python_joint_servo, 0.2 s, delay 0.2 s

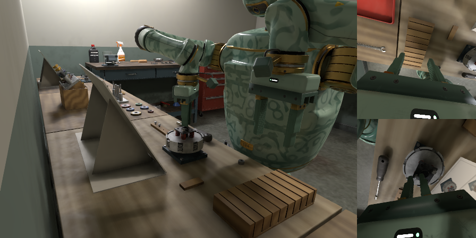R joints 117 28 -100 127 -110 94 -60, 372 -74 103, 0 1 -100, 78 63 1, 17. L joints 120 64 -88 132 148 -120 -70, 385 255 178, 1 0 -100, 0 -100 0, 60. Torso joints 234. Base. Camera 764 516 342, -50 -81 -31, -86 52 2
right.servo_j([2.050, 0.483, -1.753, 2.221, -1.924, 1.648, -1.044])
right.gripper.move(0.017)
left.servo_j([2.091, 1.120, -1.543, 2.297, 2.576, -2.097, -1.227])
left.gripper.move(0.060)
torso.move(0.234)
base.move(0.000, 0.000, 0.000)

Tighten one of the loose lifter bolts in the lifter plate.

right.servo_j([2.123, 0.471, -1.826, 2.221, -1.848, 1.549, -1.999])
right.gripper.move(0.016)
